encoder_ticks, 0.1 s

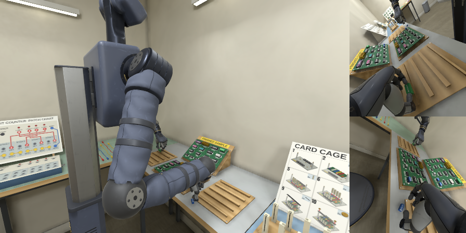R joints -29 19 1 115 49 -64 -61, 280 -203 31, 0 0 -100, 51 86 0, 17, tips 17 24 106, 17 69 107, 7 44 74, -10 40 66, -22 39 59. L joints 38 52 -68 63 115 -59 -103, 454 344 22, 0 0 -100, -1 100 0, 14, tips 17 -25 107, 17 -66 108, 7 -43 69, -9 -40 62, -21 -40 56. Torso joints 861. Base. Camera -169 -650 506, 60 78 -18, 79 -61 0
1715,2266,2058,3356,2607,1322,1351,17,17,24,106,17,69,107,7,44,74,-10,40,66,-22,39,59,2476,2640,1278,2762,3354,1379,873,14,17,-25,107,17,-66,108,7,-43,69,-9,-40,62,-21,-40,56,861,0,0,2048

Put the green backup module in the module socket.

1715,2265,2058,3355,2607,1324,1350,17,17,24,106,17,70,108,7,44,74,-10,40,66,-21,40,59,2480,2656,1280,2788,3350,1377,891,0,17,-30,104,18,-60,106,7,-43,66,-9,-40,59,-21,-40,54,861,0,0,2048
